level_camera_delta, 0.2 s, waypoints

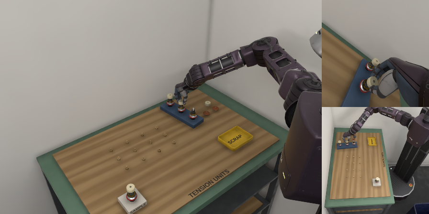R 74 748 1089, -1 100 1, -50 -1 87, 16, tips 7 22 103, 20 50 105, 4 52 105, -8 34 48, -18 35 44. Base. Camera 837, -1 58 81, 100 2 0

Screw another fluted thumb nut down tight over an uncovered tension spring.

R501500499500501500485t513536482i497481491m500480489r500500500l500501499 B500500500
